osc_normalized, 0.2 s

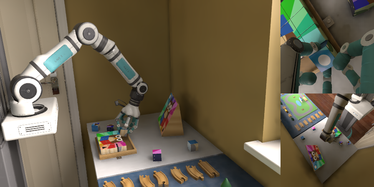R 500 153 53, -41 1 -91, 91 -1 -41, 36, tips 0 -33 146, 26 -8 108, 13 19 147, -13 19 147, -25 -8 108. Base. Camera 258 -1185 631, 24 93 -27, 96 -26 -6

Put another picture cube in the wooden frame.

[0.005, 0.001, -0.016, 0.000, 0.000, 0.000, 0.72, 0.000, 0.000, 0.000, 0.000, 0.000, 0.000, 0.000, 0.000, 0.000, 0.000, 0.000, 0.000, 0.000, 0.000, 0.000, 0.000, 0.000, 0.000]
